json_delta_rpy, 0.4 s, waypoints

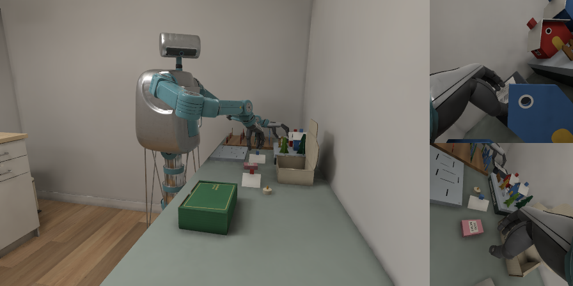R 477 -142 133, -1 0 -100, 64 77 -1, 41, tips 15 19 124, 21 75 125, 4 75 125. L 652 432 82, 53 -5 -85, -84 8 -53, 44, tips 15 -18 124, 21 -76 125, 4 -77 125. Base. Camera 524 -1279 412, -20 95 -23, 98 21 1

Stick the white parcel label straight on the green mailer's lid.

{"right": {"position": {"x": 0.0, "y": 0.1, "z": 0.1}, "thumb": {"thumb_x": 0.3, "thumb_y": -0.1, "thumb_z": -0.2}, "index": {"index_x": 0.0, "index_y": 0.1, "index_z": 0.0}, "middle": {"middle_x": -0.1, "middle_y": 0.5, "middle_z": 0.1}}, "left": {"position": {"x": -2.2, "y": 0.8, "z": 6.3}, "rotation": {"roll": 0.1, "pitch": -0.1, "yaw": 0.0}, "grip": 0.36, "thumb": {"thumb_x": 0.0, "thumb_y": -4.7, "thumb_z": 0.0}, "index": {"index_x": 0.0, "index_y": 4.4, "index_z": 0.0}, "middle": {"middle_x": 0.0, "middle_y": 4.5, "middle_z": 0.0}}, "base": {"forward": -0.1, "left": -0.5, "turn_left": 0.0}}
